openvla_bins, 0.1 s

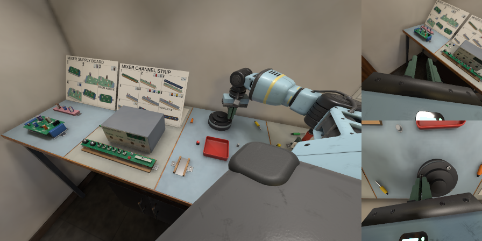R 258 -21 724, 1 76 65, -100 -5 8, 4. L -565 179 206, -29 -24 93, 95 -20 24, 25. Base. Head -40 40. Camera 533, 0 -77 -64

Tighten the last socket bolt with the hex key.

127 128 128 129 96 102 1 128 128 128 128 128 128 59 128 128 128 128 128
